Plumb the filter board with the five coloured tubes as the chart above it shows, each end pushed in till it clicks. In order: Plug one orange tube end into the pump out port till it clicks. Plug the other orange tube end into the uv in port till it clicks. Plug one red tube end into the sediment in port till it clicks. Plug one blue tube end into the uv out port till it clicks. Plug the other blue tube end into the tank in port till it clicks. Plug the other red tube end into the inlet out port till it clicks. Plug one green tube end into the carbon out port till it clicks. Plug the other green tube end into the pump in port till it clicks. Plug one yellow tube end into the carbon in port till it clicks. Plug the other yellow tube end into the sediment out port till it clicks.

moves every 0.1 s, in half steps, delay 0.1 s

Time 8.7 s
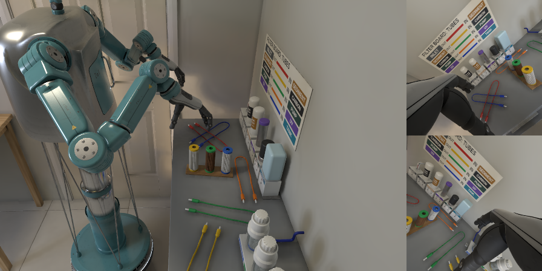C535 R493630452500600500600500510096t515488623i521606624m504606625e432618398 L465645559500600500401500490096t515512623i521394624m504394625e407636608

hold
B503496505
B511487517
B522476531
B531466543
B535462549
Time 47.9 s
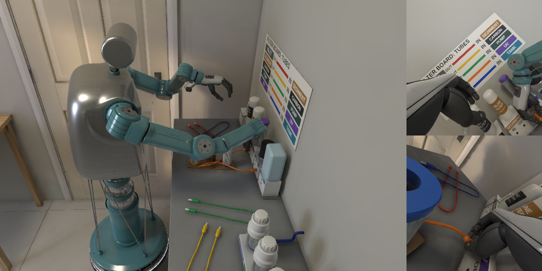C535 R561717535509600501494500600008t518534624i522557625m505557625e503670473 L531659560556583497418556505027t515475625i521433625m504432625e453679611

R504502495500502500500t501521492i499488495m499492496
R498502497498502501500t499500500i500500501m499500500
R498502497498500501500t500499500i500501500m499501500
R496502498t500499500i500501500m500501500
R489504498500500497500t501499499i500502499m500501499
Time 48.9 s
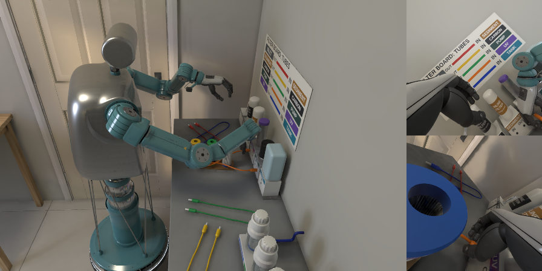C535 R555719534513599501494500600022t517528624i521564625m505565625e500677465 L531659560556583497417556505027t515475625i521433625m504432625e453679611

R498500501500500500500t499501500
Rt499503500m500498500
Rt500505500i500497500m500496500
Rm500496500
Rt500504500i500497500m500495500
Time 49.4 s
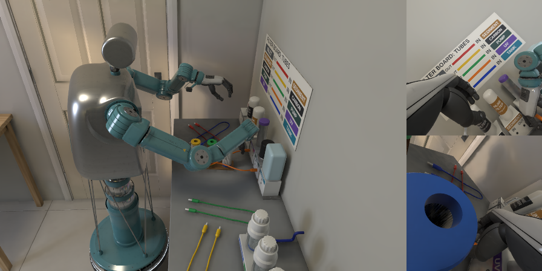C535 R555719534513599501494500600016t515531624i521563625m504562625e499677465 L531659560556583497417556505027t515475625i521433625m504432625e453679611

Rt500503500i500497500m500495500
R500500500t500503500i500497500m500495500
Rt500504500i500496500m500498500
Ri500496500m500501499
Rt500505500i500496501m500501500
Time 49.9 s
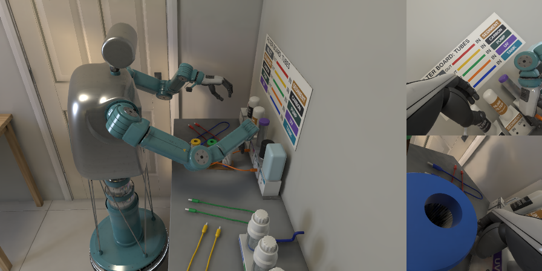C535 R555719534513599501494500600008t515535625i521558625m504558626e499677465 L531659560556583497417556505027t515475625i521433625m504432625e453679611

Rt500506500i500496501
Rt500506500i500495500m500499500
Rt499507499i500493498
Rt499504499i500492498
Rt500514495i499490496m500495497
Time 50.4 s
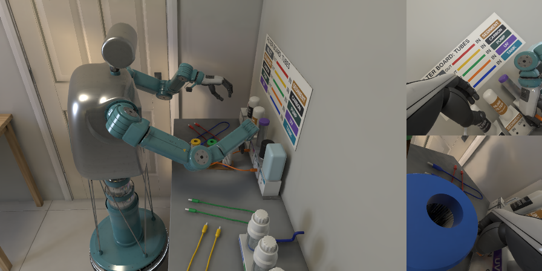C535 R555719534513599501494500600005t516537626i521554626m504560626e499677465 L531659560556583497417556505027t515475625i521433625m504432625e453679611

Rt501522491i499486494m500492496
Rt501520493i499489495m500494497
hold
R504498499m501494498
R509498499
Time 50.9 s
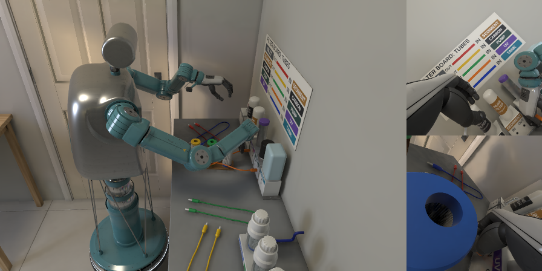C535 R555719534513599501494500600003t516538625i522554626m504559625e500677465 L531659560556583497417556505027t515475625i521433625m504432625e453679611

R513496498t501520493i498487495
R516494499t501523491i498485494m500492497
R520494498t501526489i498483493m500491496
R525494497t502529487i498481491m500490495
R525494497t501532485i496479490m500489495
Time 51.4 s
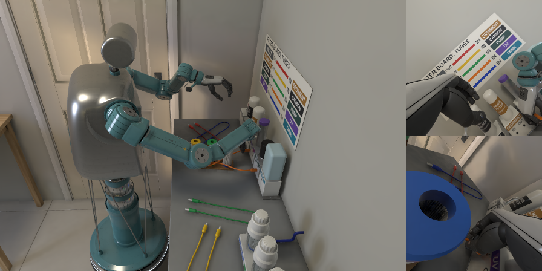C535 R556718534512599501493500600003t517538625i523553626m504559626e500675466 L531659560556583497418556505027t515475625i521433625m504432625e453679611

R522496497t502534483i496478489m501488494
hold
hold
hold
R503500500t502530486i498481491m500489495
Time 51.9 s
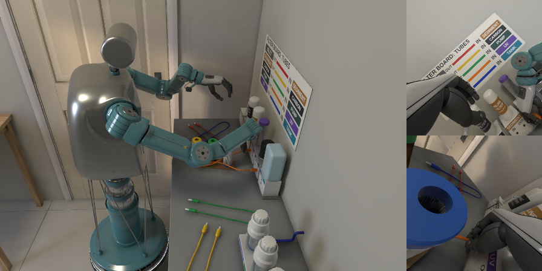C535 R557718534512599501493500600002t517539625i521553626m505560626e501674468 L531659560556583497418556505027t515475625i521433625m504432625e453679611

R491502501t500513493i499494496m499497497
R491502501t499494498i499509499m499505499
R496498501t499487500i499514500m500508500
R494476502t499486501i500515500m500508501
R490450500i500508500
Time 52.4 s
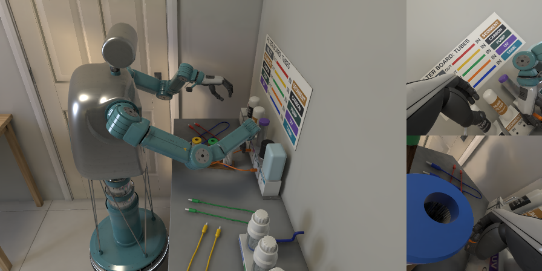C535 R556717535513599501494500600023t515528624i521566625m504567625e500676465 L531659560556583497417556505027t515475625i521433625m504432625e453679611

R487420499t500497500m500501500e513474481
R486398498e518462480
R482388495i500499500
R477388492500502503500
R460398481499506506500
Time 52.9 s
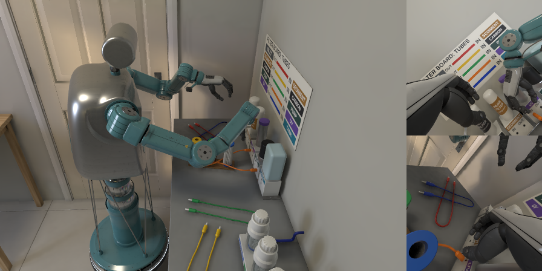C535 R551691534513599501494500600028t515525624i521568625m504568625e504667461 L531659560556583497417556505027t515475625i521433625m504432625e453679611

R442412470500510507500t500497500i500503500m500503500
R421442457500512510500t500492500i500509500m500509500
R408472449499514513500t500487500i500514500m500514500
R411496450499516513500t500487500i500513500m500513500
R420510456501514512500
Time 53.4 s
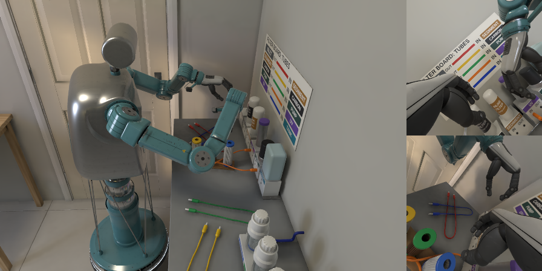C535 R534678524506600500504500600048t515516624i521579625m504579625e503667450 L531659560556583497417556505027t515475625i521433625m504432625e453679611

R440516466501510509500
R458514478500506507500
R478508489
R491504494500502503500
hold
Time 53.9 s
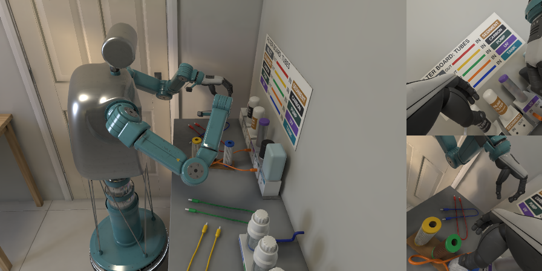C535 R522680518501600500511500599060t515509624i521584625m504584625e497671440 L531659560556583497417556505027t515475625i521433625m504432625e453679611

hold
hold
R490520502
R481542504
R478558503
R482562503
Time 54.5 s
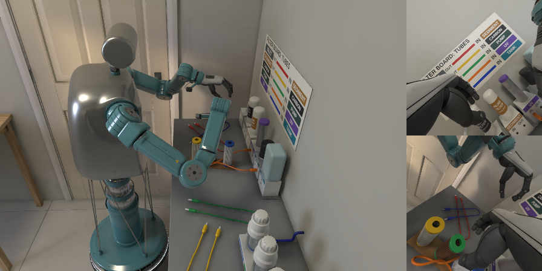C535 R519686518500600500512500599060t515509624i521584625m504584625e494675437 L531659560556583497417556505027t515475625i521433625m504432625e453679611

R490558502
R496544501
R500524500
hold
hold
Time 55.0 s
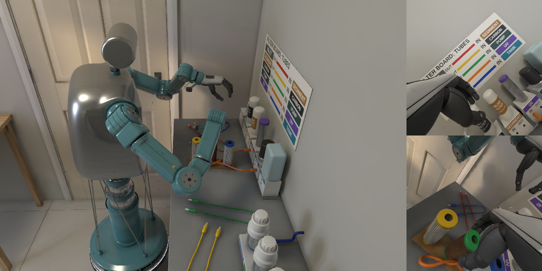C535 R517697518500600500512500599060t515509624i521584625m504584625e491679436 L531659560556583497417556505027t515475625i521433625m504432625e453679611

Rt500504500i500497500m500497500
Rt500506500i500495500m500495500
Ri500495500m500495500
Rt500504500i500495500m500495500
Rt500504500i500495500m500495500
Rt500504500i500495500m500495500
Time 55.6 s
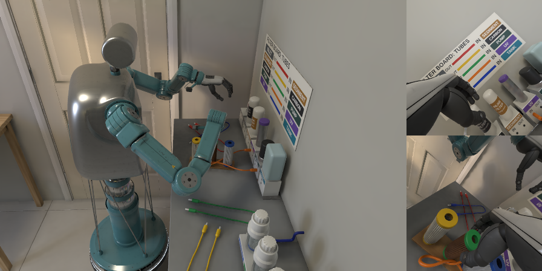C535 R517697518500600500512500599047t515515624i521578625m504578625e491679436 L531659560556583497417556505027t515475625i521433625m504432625e453679611

Rt500504500i500496500m500495500
Rt500504500i500496500m500495500
Rt500504500i500501500m500495500
Rt500500499i501500500m500499500
Rt501510498i500494499m500497499
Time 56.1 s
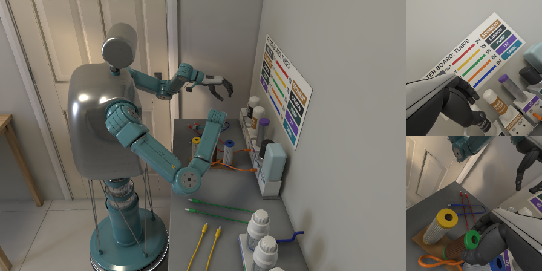C535 R517697519500600500512500599039t515519625i521575625m504572626e491679436 L531659560556583497417556505027t515475625i521433625m504432625e453679611

Rt501520496i500487498m500494498
Rt501523495i499486497m500493497
Rt501523494i499485496m500491497
Rt502523494i499484496
hold
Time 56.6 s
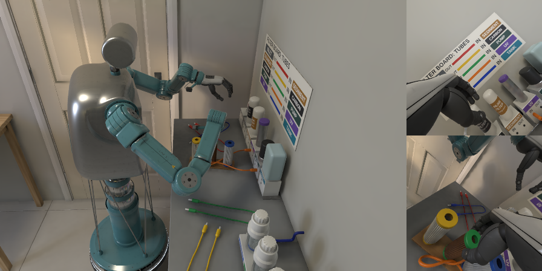C535 R517697518500600500512500599036t515521624i521573625m504571625e491679436 L531659560556583497417556505027t515475625i521433625m504432625e453679611

Rt502524493i500484496m501491497
Ri500483496
R500500490t502525493
R500500476t502526493m500490497
R499500464
R501500460
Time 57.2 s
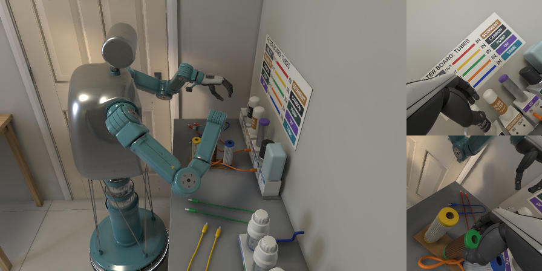C535 R517697516500600500512500599035t515521624i522573625m504571625e489678432 L531659560556583497417556505027t515475625i521433625m504432625e453679611

R501500463
R501500470
R499500481
R500498490
hold
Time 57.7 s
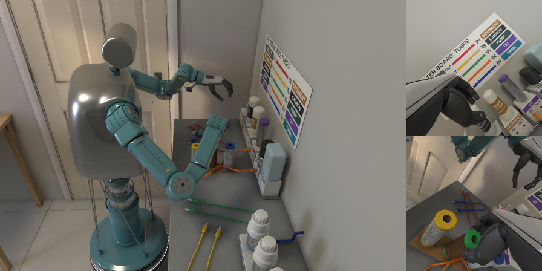C535 R517697508500600500512500599035t515521624i522573625m503571625e486677426 L531659560556583497417556505027t515475625i521433625m504432625e453679611

hold
R500500500
R499500498
R493502490
R487502482t502520495i499487497m501493498
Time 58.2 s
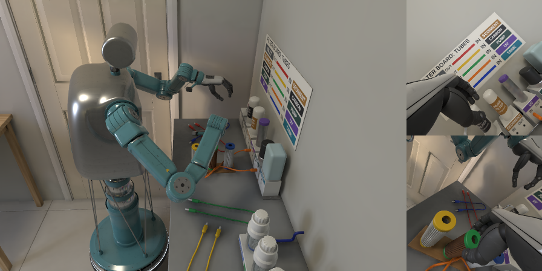C535 R517697508500600500512500599035t515521624i522573625m503571625e486677426 L531659560556583497417556505027t515475625i521433625m504432625e453679611

R490502482t501507499i500495499m500498499
Rt500499500i500501500m500501500
Rt500499500i500501500m500501500
Rt500499500i500502500m500502500
R500500500t500498500i500502500m500502500
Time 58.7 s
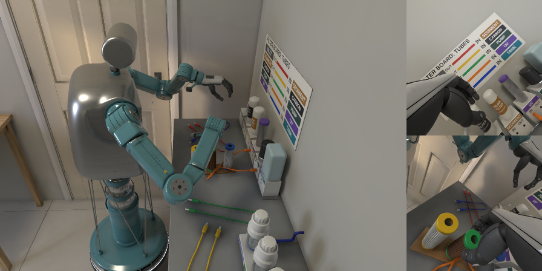C535 R515697505500600500512500599039t514519624i522574625m503572625e484676423 L531659560556583497417556505027t515475625i521433625m504432625e453679611

Rt500494500i500506500m500506500
Rt500491500i499510500m500510500
Ri499507500
Rt501496500i499502500
Rm501501500
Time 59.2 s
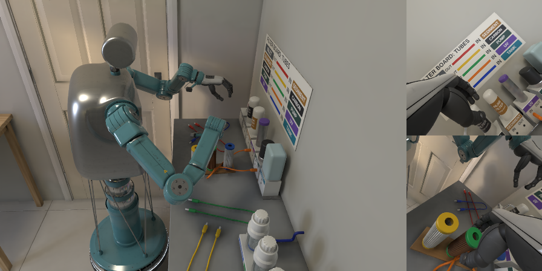C535 R515697505500600500512500599058t514511624i521584625m503583625e484676423 L531659560556583497417556505027t515475625i521433625m504432625e453679611

hold
R500496500
R500470500
R500442500
R500434500
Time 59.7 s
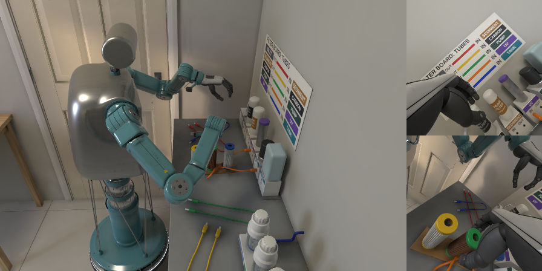C535 R515695505500600500512500599058t515510624i521583625m504583625e485675423 L531659560556583497417556505027t515475625i521433625m504432625e453679611

R500446500
R500468500
R500486500
hold
hold
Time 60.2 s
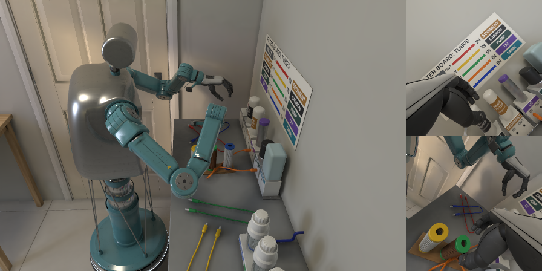C535 R515683505500600500512500599058t515510624i521583625m504583625e489671425 L531659560556583497417556505027t515475625i521433625m504432625e453679611

hold
B500497496
B500490486
B499480471
B499470456
B498462444
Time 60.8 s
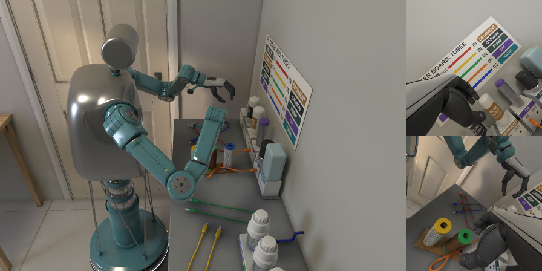C535 R516683493500600499518501598058t515510624i521583625m504583625e484671411 L535659547556583493418556510027t515475625i521433625m504432625e463679598

B498456436
B497453431
B497452430
B497454432
B497459438
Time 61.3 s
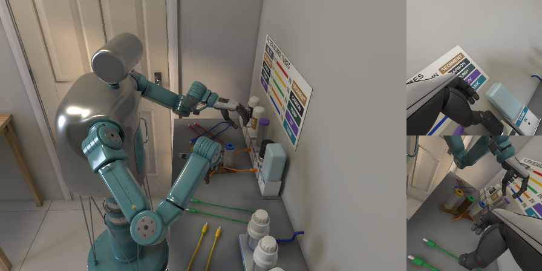C535 R511683440500600500542500591058t515510624i521583625m504583625e458671368 L543659487552583480423556530027t515475625i521433625m504432625e486679555

B498465448
B499474461
B500483475
B500493490
hold
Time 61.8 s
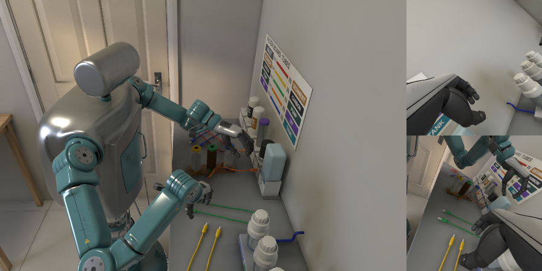C535 R501683410500600500555500584058t515510624i521583625m504583625e442671350 L540659451549583472428556541027t515475625i521433625m504432625e493679532

hold
L511510526497494507500 B500499499
L522524553495486513500
L531538583492478523500
L536546607489474527500
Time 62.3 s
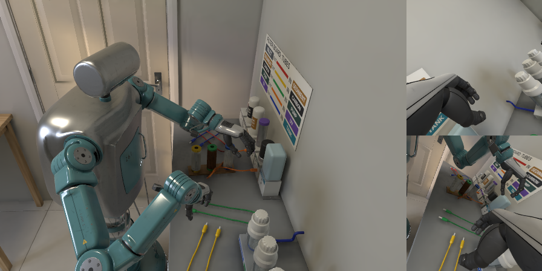C535 R501683409500600500555500583058t515510624i521583625m504583625e441671350 L543662458545585473423552535027t515475625i521433625m504432625e491682537

L531550617489474527500
L524552618491474526500
L516554618492472523500e463516572
L510554620493472522500
L503552620495474521500
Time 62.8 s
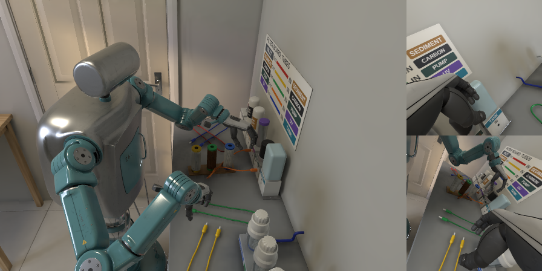C535 R501683409500600500555500583058t515510624i521583625m504583625e441671350 L549676488531591474407535511027t515475625i521433625m504432625e482687555

L496550620496474522500
L489548620498474521500
L483546622498474518500
L476544622500474517500
L467540621500474517500
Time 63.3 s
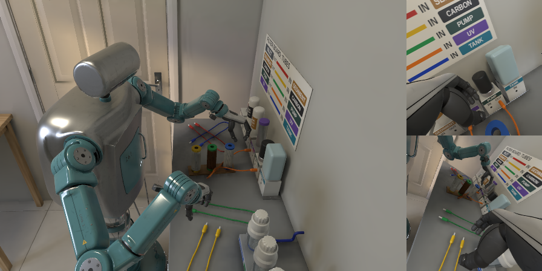C535 R501683409500600500555500583058t515510624i521583625m504583625e441671350 L546689520520595476402517487027t515475625i521433625m504432625e467688572

L462534620501474516500
L456528619501474516500
L450524618503476515500
L447518615505476514500
L441512614506476513500
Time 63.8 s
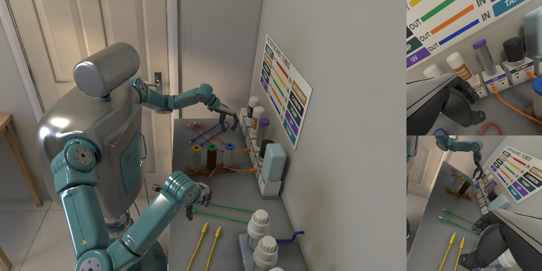C535 R501683409500600500555500583058t515510624i521583625m504583625e441671350 L536696548512597480406505467027t515475625i521433625m504432625e452686585

L437504612506476513500
L432496609509476513500
L428488606511476512500
L424480604512478511500
L422472598512478511500
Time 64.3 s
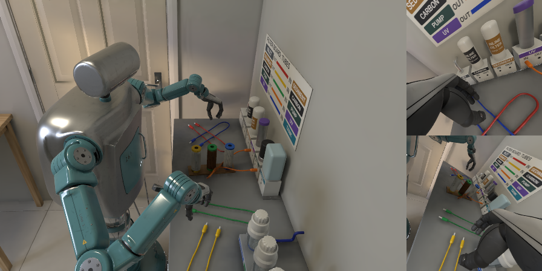C535 R501683409500600500555500583058t515510624i521583625m504583625e441671350 L520696578506599488414499448027t515475625i521433625m504432625e434682591

L422464591514480510500
L425464582514482510500
L439492562513486508500
L457528543509490506500
L477568523
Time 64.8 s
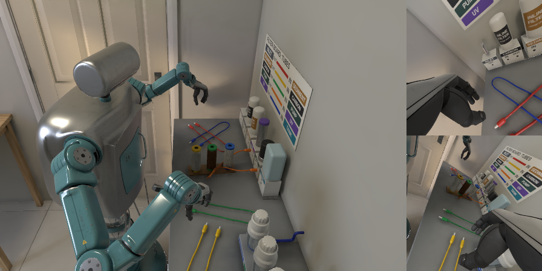C535 R501683409500600500555500583058t515510624i521583625m504583625e441671350 L499690602499600500425500434027t515475625i521433625m504432625e420684590

L491592509
L498584501503500500500
L500560497
L500534497
hold
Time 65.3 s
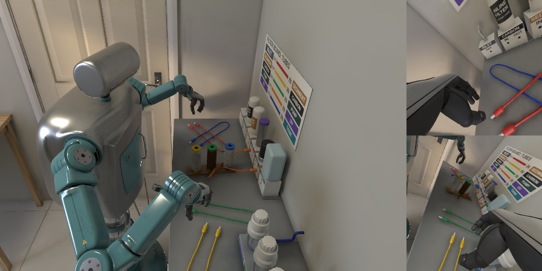C535 R501683409500600500555500583058t515510624i521583625m504583625e441671350 L497708604498600503426500433027t515475625i521433625m504432625e414689584

L500504500
hold
hold
hold
L504522492
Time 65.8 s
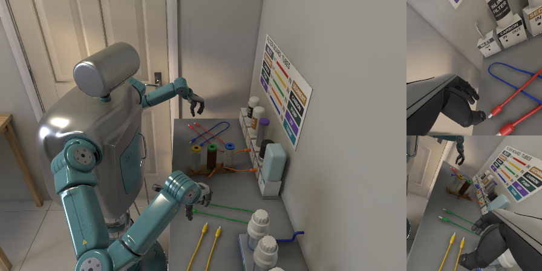C535 R501683409500600500555500583058t515510624i521583625m504583625e441671350 L497710603498600503426500433027t515475625i521433625m504432625e413690583

L510548483
L510562483498502501500e491512484
L508562487e490510485
L503552493
L500538497
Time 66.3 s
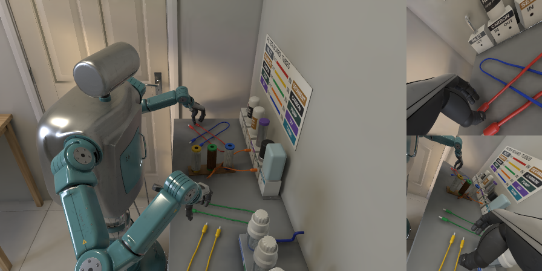C535 R501683409500600500555500583058t515510624i521583625m504583625e441671350 L499723600498600502425499434027t515475625i521433625m504432625e411693579

L499520498
hold
L500500500
Lt500496500i500502500m500503500
Lt500494500i500504500m500505500
Lt500494500m500505500
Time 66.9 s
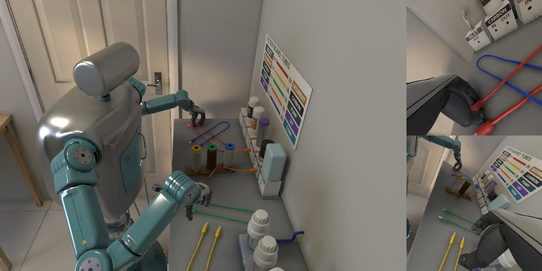C535 R501683409500600500555500583058t515510624i521583625m504583625e441671350 L499726600498600502425500434026t515474625i521433625m504433625e411694578

Lt500494500i500504500m500505500
Lt500495500i500504500m500505500
Lt500495500i500504500m500505500
Lt500499499i500504500m500500499
Lt500497499i500501500m500502499
